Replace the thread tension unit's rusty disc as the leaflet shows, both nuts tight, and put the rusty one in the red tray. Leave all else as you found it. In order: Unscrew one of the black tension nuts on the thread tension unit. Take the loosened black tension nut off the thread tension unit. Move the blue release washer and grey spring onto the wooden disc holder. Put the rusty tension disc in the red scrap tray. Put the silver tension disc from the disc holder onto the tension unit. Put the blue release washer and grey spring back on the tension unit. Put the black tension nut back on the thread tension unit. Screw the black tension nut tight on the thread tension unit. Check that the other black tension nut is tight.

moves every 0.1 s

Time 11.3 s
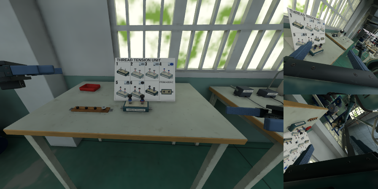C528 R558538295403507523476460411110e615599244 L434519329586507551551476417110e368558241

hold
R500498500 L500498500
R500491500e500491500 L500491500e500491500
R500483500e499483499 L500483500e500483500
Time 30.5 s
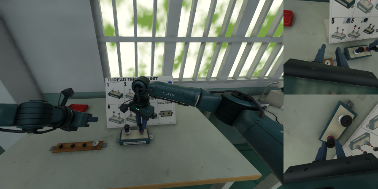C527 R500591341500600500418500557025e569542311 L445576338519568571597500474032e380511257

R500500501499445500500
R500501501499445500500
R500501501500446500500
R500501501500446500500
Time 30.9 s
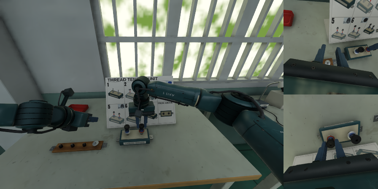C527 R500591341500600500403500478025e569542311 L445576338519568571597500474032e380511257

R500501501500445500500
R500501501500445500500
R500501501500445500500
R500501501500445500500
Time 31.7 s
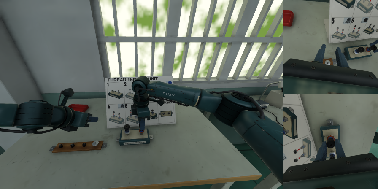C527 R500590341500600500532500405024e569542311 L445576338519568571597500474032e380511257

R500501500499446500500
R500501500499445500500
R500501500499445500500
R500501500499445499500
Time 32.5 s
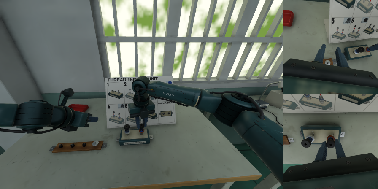C527 R500590341500600500591500542024e569542311 L445576338519568571597500474032e380511257

R500501500500449500500
R500501500500468499500
hold
R500501500500498500500
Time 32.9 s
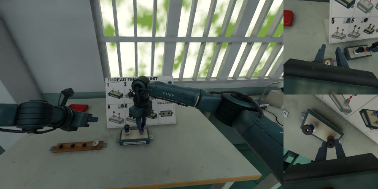C527 R500590341500600500561500579024e569542311 L445576338519568571597500474032e380511257

R500501500500500500500
R500501500500502500510
R500501500500510500509
R500501500500520500500
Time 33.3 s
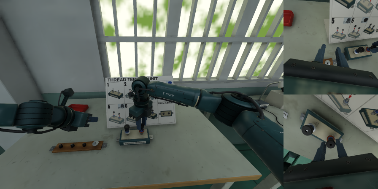C527 R500591341500600500565500576034e569542311 L445576338519568571597500474032e380511257

R500500500500535500500
R500500500500548500500
R500500500500554500500
R500500500501555500500
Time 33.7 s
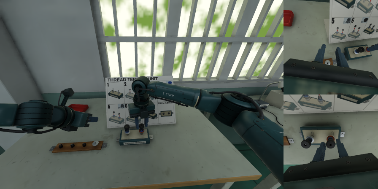C527 R500591341500600500598500520033e569543311 L445576338519568571597500474032e380511257

R500500500501555500500
R500500500500554500500
R500500500500555500500
R500500500501555500500
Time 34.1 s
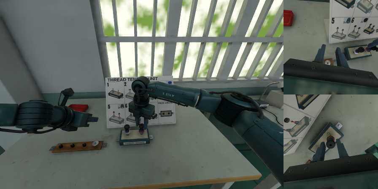C527 R500591341500600500580500440033e569543311 L445576338519568571597500474032e380510257

R500500500501554500500
R500500500500554500500
R500500500500555500500
R500500500501555500500
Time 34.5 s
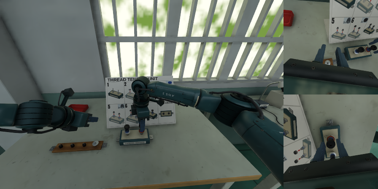C527 R500591341500600500510500400033e569543311 L445576338519568571597500474032e380511257

R500500500501555500500
R500500500500555500500
R500500500500554500500
R500500500501554500500
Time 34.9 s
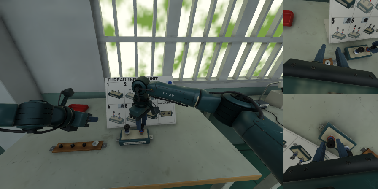C527 R500591341500600500433500426033e569543311 L445576338519568571597500474032e380511257

R500500500501555500500
R500500500500555500500
R500500500500555500500
R500500500500554500500
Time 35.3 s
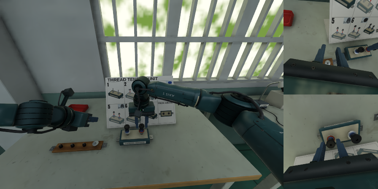C527 R500591341500600500400500501033e569543311 L445576338519568571597500474032e380511257

R500500500501554500500e500496500
R500500500501555500500
R500499500500555500500
R500500500500555500500
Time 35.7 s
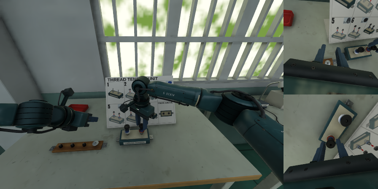C527 R501591341500600500433500574033e569541311 L445576338519568571597500474032e380510257

R500500500500555500500
R500500500500551500500
R500500500500532500500
hold
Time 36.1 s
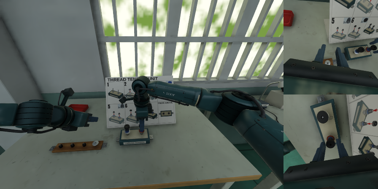C527 R501590341500600500496500600033e569541311 L445576338519568571597500474032e380510257

hold
hold
R500500500500491500482
R500500500500479500500
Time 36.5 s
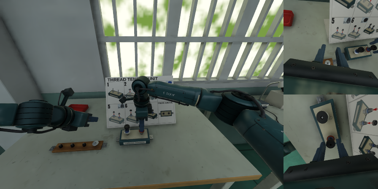C527 R500591341500600500492500600033e569541311 L445576338519568571597500474032e380510257

R500500500500464500500
R500500500500452500500
R500500500500447500500
R500500500500445500500
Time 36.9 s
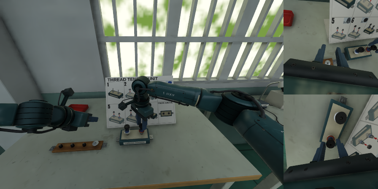C527 R500591341500600500432500573031e569541311 L445576338519568571597500474032e380510257

R500500500500445500500
R500500500499446500500
R500500500499445500500
R500500500500445500500
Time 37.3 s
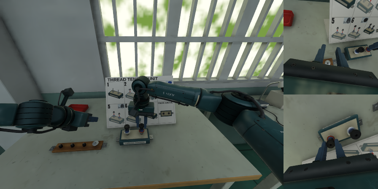C527 R500590341500600500400500498024e569542311 L445576338519568571597500474032e380510257

R500500500500446500500
R500500500500445500500
R500500500500445500500
R500500500499445500500
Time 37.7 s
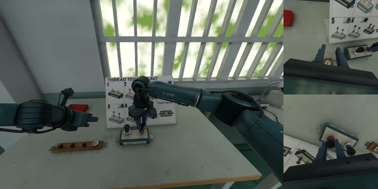C527 R500590341500600500434500425024e569542311 L445576338519568571597500474032e380510257

R500500500499445500500
R500500500500445500500
R500500500499445500500
R500500500499446500500
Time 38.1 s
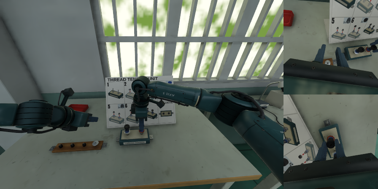C527 R500590341500600500512500401024e569542311 L445576338519568571597500474032e380510257

R500500500499446500500
R500500500499445500500
R500500500499445500500
R500500500499445500500
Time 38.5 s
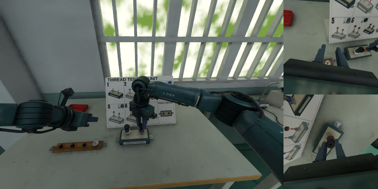C527 R500590341500600500582500442024e569542311 L445576338519568571597500474032e380510257

R500500500499445500500
R500500500500446499500
R500500500500446499500
R500500500500445500500
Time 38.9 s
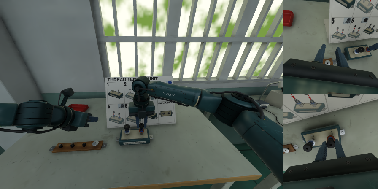C527 R500590341500600500598500521024e569542311 L445576338519568571597500474032e380510257

R500500500500445500500
R500499500499449499500
R500500500500468499500
R500500500500489500500
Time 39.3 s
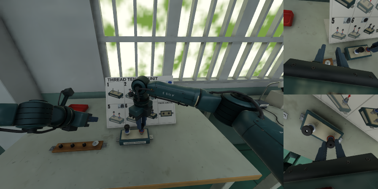C527 R500590341500600500562499579024e569542311 L445576338519568571597500474032e380510257

hold
hold
R500500500500509500510
R500500500500521500509
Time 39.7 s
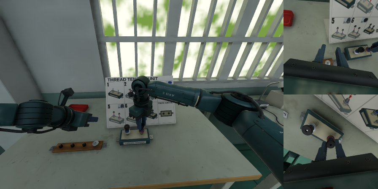C527 R500590341500600500565500576029e569542311 L445576338519568571597500474032e380510257

R500500500500536500500
R500500500501548500500
R500500500501553500500
R500499500500554500500
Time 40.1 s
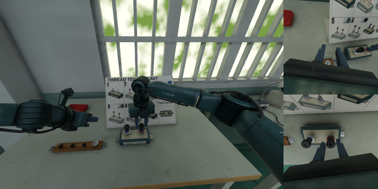C527 R500590341500600501598499520033e569542311 L445576338519568571597500474032e380510257

R500500500500555500500
R500500500501555500500
R500500500501555500500
R500500500500555500500
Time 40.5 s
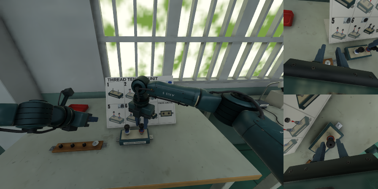C527 R500590341501600500580500441033e569542311 L445576338519568571597500474032e380510257

R500500500500554500500
R500500500501554500500
R500500500501555500500
R500500500501555500500
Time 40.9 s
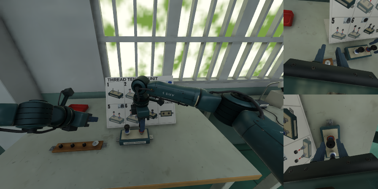C527 R500590341501600500510500401033e569542311 L445576338519568571597500474032e380510257

R500500500500555500500
R500500500500555500500
R500500500501554500500
R500500500501554500500
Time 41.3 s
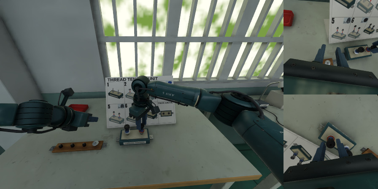C527 R500590341500600500433500426033e569542311 L445576338519568571597500474032e380510257

R500500500501555500500
R500500500500555500500
R500500500500554500500
R500500500500554500500
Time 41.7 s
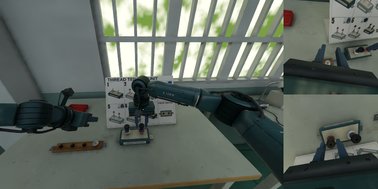C527 R500590341500600500400500500033e569542311 L445576338519568571597500474032e380510257

R500500500501555500500
R500500500501555500500
R500500500500555500500e500497500
R500500500500555500500
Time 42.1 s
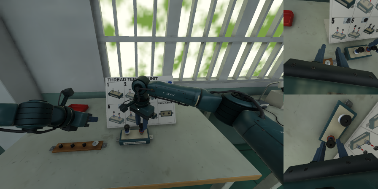C527 R500590341500600500433500574033e569542311 L445576338519568571597500474032e380510257

R500500500500554500500
R500500500500550500500
R500500500500532500500
R500500500
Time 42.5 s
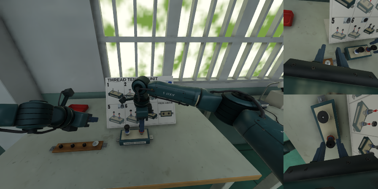C527 R500591341500600500495500600033e569542311 L445576338519568571597500474032e380511257

hold
hold
R500500500500491500483
R500500500500480500500
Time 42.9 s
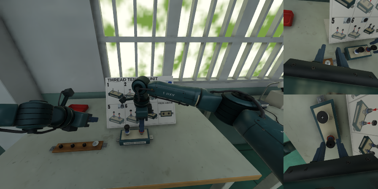C527 R500591341500600500491500600033e569542311 L445576338519568571597500474032e380511257

R500500500500465500500
R500500500500452500500
R500500500500446500500
R500500500500445500500
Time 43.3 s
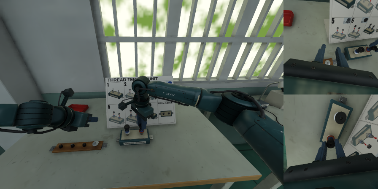C527 R500590341500600500432500573024e569542311 L445576338519568571597500474032e380511257

R500500500500445500500
R500500500499445500500
R500500500499446500500
R500500500500445500500
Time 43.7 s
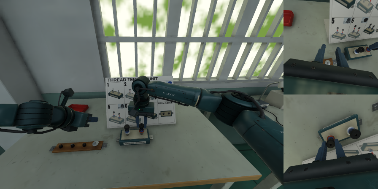C527 R500590341500600500400500499024e569542311 L445576338519568571597500474032e380511257

R500500500500445500500
R500500500500446500500
R500500500500445500500
R500500500499445500500
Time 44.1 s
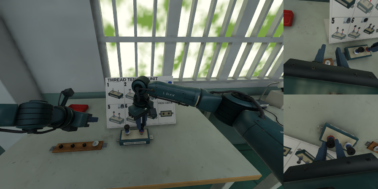C527 R500590341500600500434500425024e569542311 L445576338519568571597500474032e380511257

R500500500499445500500
R500500500500445500500
R500500500499445500500
R500500500499446500500
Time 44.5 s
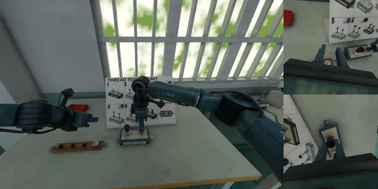C527 R500590341500600500512500401024e569542311 L445576338519568571597500474032e380511257

R500500500500446500500
R500500500499445500500
R500500500499445500500
R500500500500445500500
